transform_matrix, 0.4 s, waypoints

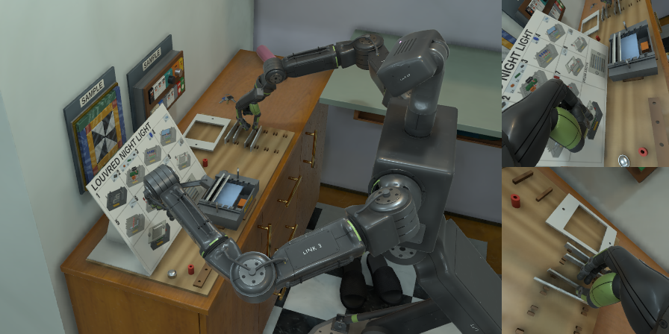R 537 -406 60, -17 2 -98, 98 -5 -17, 8, tips 15 35 124, 23 58 125, 6 59 125, -10 40 66, -21 39 60. L 572 175 144, 0 0 -100, -46 89 0, 0, tips 21 -44 80, 18 -46 124, 6 -44 74, -10 -40 66, -23 -39 60. Base. Camera 60 1225 1181, 22 -76 -61, -96 -29 2
right matrix: 0.054 0.983 -0.174 0.537 0.999 -0.052 0.017 -0.406 0.007 -0.174 -0.985 0.060; gripper: 0.008; thumb: 0.015 0.035 0.124; index: 0.023 0.058 0.125; middle: 0.006 0.059 0.125; ring: -0.010 0.040 0.066; little: -0.021 0.039 0.060
left matrix: -0.890 -0.457 -0.001 0.572 -0.457 0.889 -0.003 0.175 0.002 -0.002 -1.000 0.144; gripper: 0.000; thumb: 0.021 -0.044 0.080; index: 0.018 -0.046 0.124; middle: 0.006 -0.044 0.074; ring: -0.010 -0.040 0.066; little: -0.023 -0.039 0.060
base: 0.000 0.000 0.000

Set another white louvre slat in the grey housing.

right matrix: 0.054 0.983 -0.174 0.537 0.998 -0.052 0.017 -0.406 0.007 -0.175 -0.985 0.036
left matrix: -0.890 -0.457 -0.001 0.573 -0.457 0.890 -0.004 0.175 0.003 -0.003 -1.000 0.144; thumb: 0.022 -0.045 0.080; index: 0.017 -0.048 0.124; middle: 0.006 -0.043 0.075
